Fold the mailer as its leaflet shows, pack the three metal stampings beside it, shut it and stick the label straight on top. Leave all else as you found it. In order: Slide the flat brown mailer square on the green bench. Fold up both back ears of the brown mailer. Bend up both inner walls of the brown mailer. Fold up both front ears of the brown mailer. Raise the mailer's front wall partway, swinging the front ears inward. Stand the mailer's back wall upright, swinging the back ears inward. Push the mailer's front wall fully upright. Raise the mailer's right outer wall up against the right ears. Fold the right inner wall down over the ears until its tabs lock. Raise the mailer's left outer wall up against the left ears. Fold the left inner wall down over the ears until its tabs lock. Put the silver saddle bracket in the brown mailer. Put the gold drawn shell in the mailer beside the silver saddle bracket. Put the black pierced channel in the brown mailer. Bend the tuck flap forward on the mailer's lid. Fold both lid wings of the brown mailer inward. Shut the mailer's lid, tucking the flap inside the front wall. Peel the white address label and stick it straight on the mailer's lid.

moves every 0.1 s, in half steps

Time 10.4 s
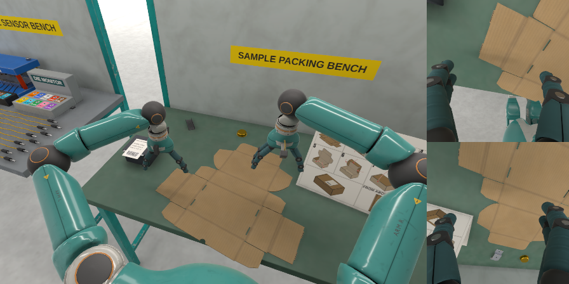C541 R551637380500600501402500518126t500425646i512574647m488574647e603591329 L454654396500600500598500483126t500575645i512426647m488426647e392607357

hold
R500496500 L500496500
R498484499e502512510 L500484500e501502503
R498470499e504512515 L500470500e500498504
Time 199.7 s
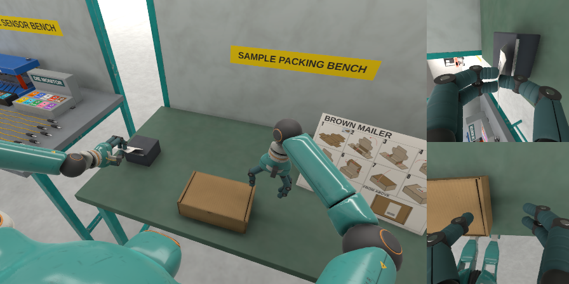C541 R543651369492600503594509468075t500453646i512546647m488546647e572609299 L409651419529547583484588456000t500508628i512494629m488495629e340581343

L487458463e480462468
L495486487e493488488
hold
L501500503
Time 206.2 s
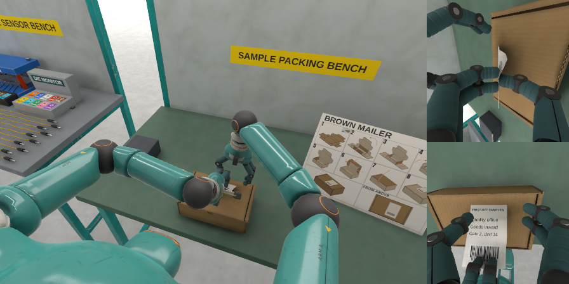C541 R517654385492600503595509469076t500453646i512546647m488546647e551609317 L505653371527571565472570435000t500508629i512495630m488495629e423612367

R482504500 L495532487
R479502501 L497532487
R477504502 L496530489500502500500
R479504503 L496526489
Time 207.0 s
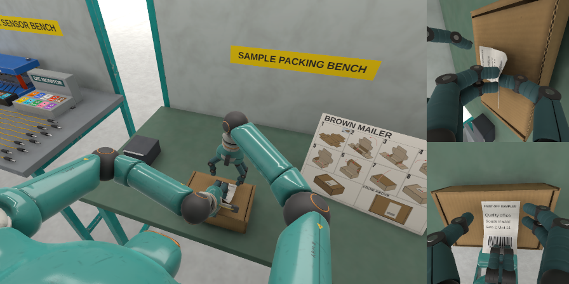C541 R511655386492600503595509469076t500453646i512546647m488546647e548609318 L504662368528571565472571435000t500508629i512495630m488496629e422618365

R484510501
R469520505500502500500
R463526506
R469524505
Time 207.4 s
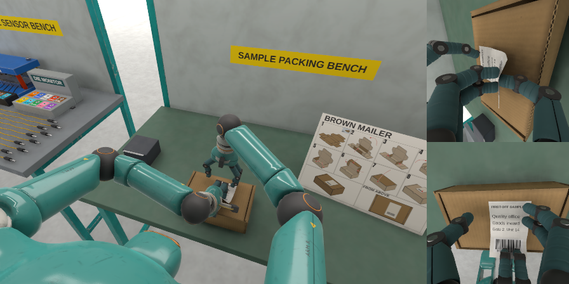C541 R507658387492600503594509468076t500453646i512546647m488546647e544611319 L504662368528571565472571435000t500508629i512495630m488496629e422618365

R479524503 Lt500494497m500506497
R487524500
R496524500
R498524499
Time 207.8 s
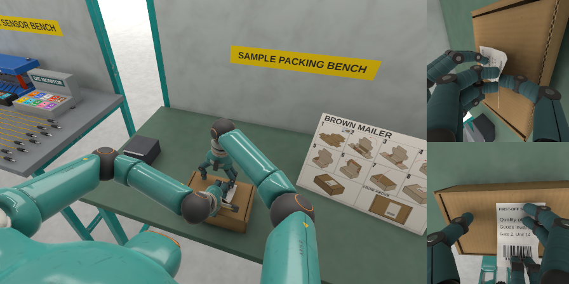C541 R503662387492600503594508468076t500453646i512546647m488546647e541612320 L504661368528571565472571435000t500508629i512495630m488495629e422617365

R500526500
hold
hold
Rm500499501
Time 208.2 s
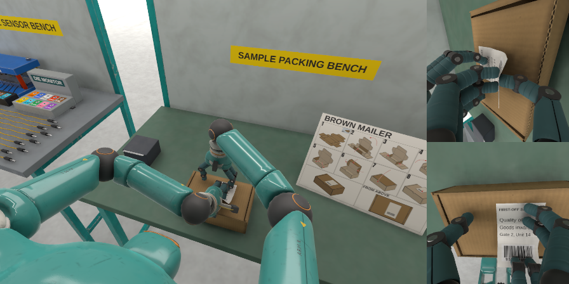C541 R503663387495600503594506468076t500453646i512547646m488547646e540612320 L504662368528571565472570435000t500508629i512495630m488495629e422618365

Lt500496498i500504498m500504498
Ri500499502 L502496501t500499499i500502499m500502499
Lt500501500i500499500m500499500
Lt500502500i500498500m500498500
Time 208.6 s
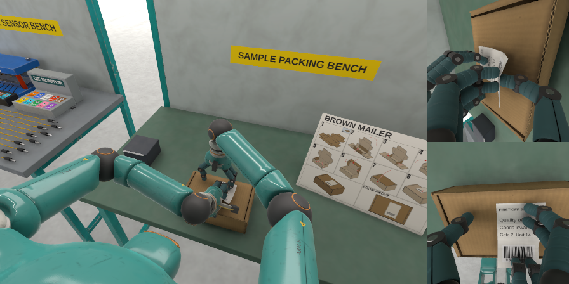C541 R502663387495600503594506468076t500453646i512547646m488547646e540612321 L504662368528571565472571435000t500509630i512495631m488495630e422618365

Lt500503500i500496500m500496500
Lt500504500i500495500m500495500
Rm500498502 Lt500513500i500488500m500488501
Lt500514499i500489500m500489501
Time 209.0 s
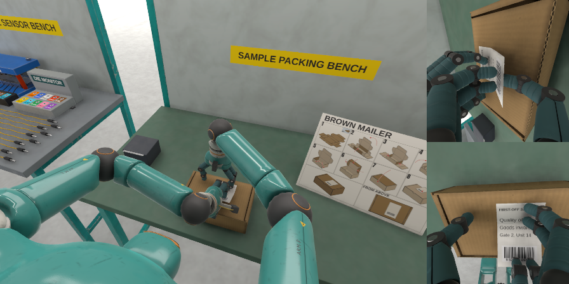C541 R502663387495600503594505468076t500453646i512547646m488547646e540612321 L504662367528571565472571435004t500512630i512491630m488491630e423618365

Ri500498503 Lt500512499
Ri500498502 Lt500507498
L500498500m500498500
hold
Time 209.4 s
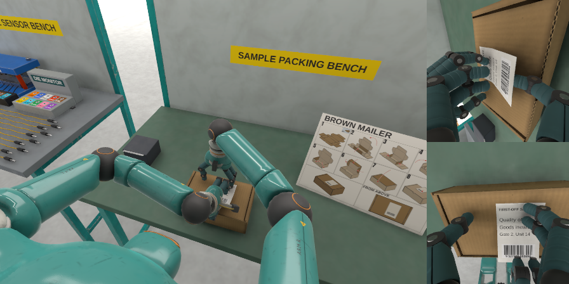C541 R503663387495600503594505467076t500453646i512546647m488546647e540612321 L505661368528571565472571435028t500526630i512481631m488481631e423617365

Lt500500498
Rm500499500 Lt500499498
Lt500498499
Lt500497499
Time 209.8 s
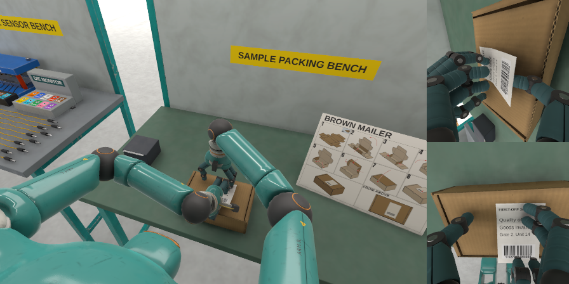C541 R503663387495600503594505467076t500453646i512546647m488546647e540612321 L505661368528571565472571435028t500526629i512481631m488481631e423617365

L498498499t500497499
Rm500499500 L500498500t500497499
Lt500497499
hold
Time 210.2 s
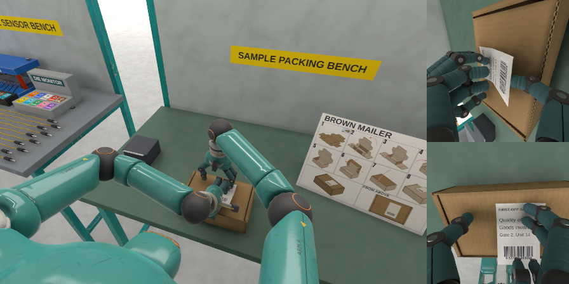C541 R503663387495600503594505467076t500453646i512546647m488546647e540612320 L504661368528571565472571435024t500522629i512481631m488481631e422617365

Lt500498499
hold
Rm500499500 Lt500499500
Lt500499500
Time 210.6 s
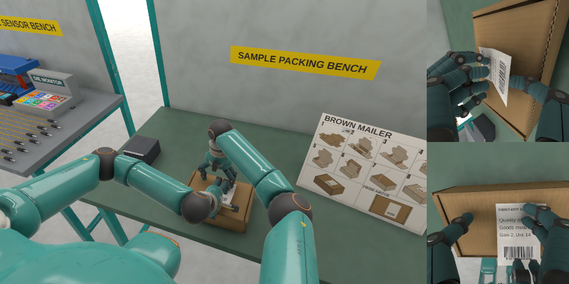C541 R503663387495600503594506467076t500453646i512546647m488546647e540612320 L504661368528571565472571435023t500521629i512481631m488481631e423617365

L498498495
Ri500499502 L496498489
L495496484
L492496476
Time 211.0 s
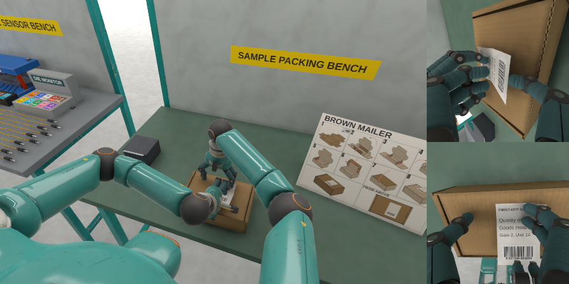C541 R503663387495600503594506467075t500453646i512546646m488545647e540612320 L504661367528570565472571435023t500521631i512481631m488481631e423618365

L490494466t500499497e508500497
L488494461e511500496
Rm500501500 L492496476t500500499
Ri500501502
